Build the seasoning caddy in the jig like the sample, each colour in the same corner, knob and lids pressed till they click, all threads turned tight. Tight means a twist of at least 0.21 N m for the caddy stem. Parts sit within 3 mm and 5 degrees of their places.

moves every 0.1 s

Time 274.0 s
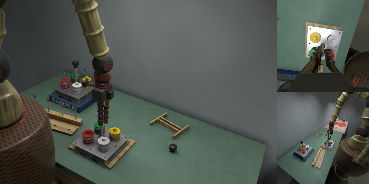C529 R472680507500600500466500406012e438515485

R499499499500556500500
R499499499500556500500
R499499499501557500500
R499499499500557500500
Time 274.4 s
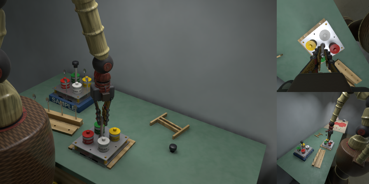C529 R472680507500600500409500458012e438515485

R499499499500556500500
R499499499500556500500
R499499499500556500500
R499499499500553500500
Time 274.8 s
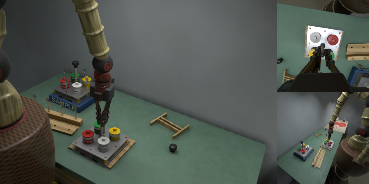C529 R472681507500600500410500543012e438515485

R499498499500535500500
hold
R499498499500503500500
hold
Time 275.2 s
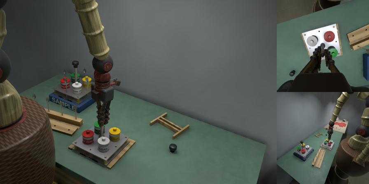C529 R472681508500600500427500569011e438515485

R499498499500501500512
hold
hold
hold
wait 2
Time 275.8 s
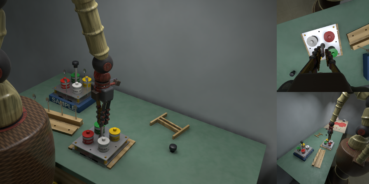C529 R472680507500600500427500569020e438515485

R500499499
hold
R500498499
R499491499
R499484499
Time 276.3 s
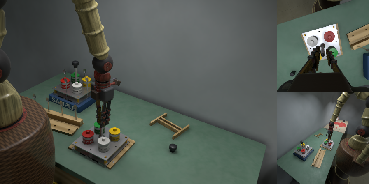C529 R472680507500600500428500569024e437514484

R499475499
R501470499500499500537
R508470500500497500500
R518475500500495500500
